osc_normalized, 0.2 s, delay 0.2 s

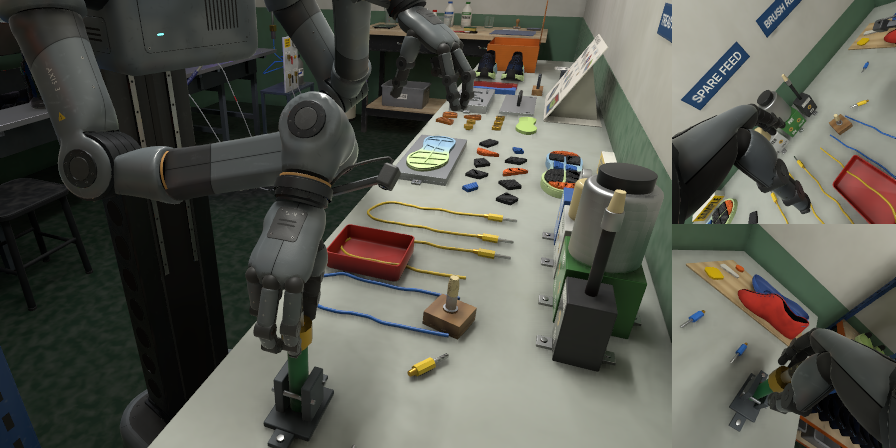R 566 -223 132, 0 0 -100, 34 -94 1, 44, tips 17 17 124, 26 77 125, 6 77 124, -13 40 67. L 470 185 305, 0 0 -100, -100 0 0, 96, tips 17 13 122, 29 -106 123, 6 -107 125, -13 -41 67. Base. Camera 881 -530 487, -57 68 -46, 76 65 0

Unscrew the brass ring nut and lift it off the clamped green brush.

[0.003, 0.000, 0.003, 0.000, 0.000, 0.000, 0.45, 0.000, 0.069, -0.001, -0.007, -0.076, 0.000, 0.000, -0.068, 0.000, 0.000, 0.000, 0.000, 0.000, 0.000, 0.000, 0.000, 0.000, 0.000, -1.00, 0.000, 0.000, 0.000, 0.000, 0.000, 0.000, 0.000, 0.000, 0.000, 0.000, 0.000, 0.000, 0.000, 0.000, 0.000]
